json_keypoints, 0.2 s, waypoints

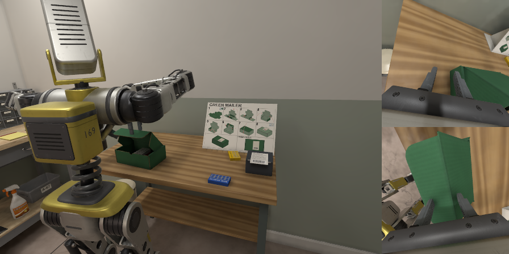R 374 12 197, 3 -1 -100, 97 -23 3, 56. L 488 202 113, 59 -46 -66, -39 -88 27, 40. Base. Camera -550 -502 519, 93 22 -30, 22 -98 -5
{"right": {"points": [370.3, 13.5, 316.6, 336.7, 20.7, 195.6, 410.3, 3.6, 197.7]}, "left": {"points": [417.1, 257.3, 192.4, 475.9, 175.2, 121.0, 499.3, 228.0, 104.8]}, "base": [0.0, 0.0, 0.000]}

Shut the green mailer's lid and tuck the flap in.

{"right": {"points": [370.4, 13.3, 316.2, 336.9, 20.6, 195.2, 410.4, 3.5, 197.4]}, "left": {"points": [442.0, 248.9, 195.0, 491.5, 164.7, 119.1, 514.2, 216.8, 99.8]}}
